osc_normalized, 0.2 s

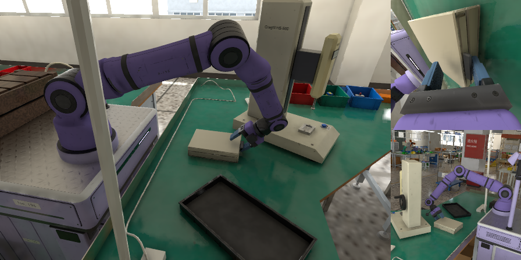R 735 222 58, -72 3 -69, 69 -2 -72, 61. Camera 719 -629 614, -17 84 -51, 98 20 0

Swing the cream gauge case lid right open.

[-0.025, 0.002, 0.182, -0.008, -0.066, 0.000, -0.29]
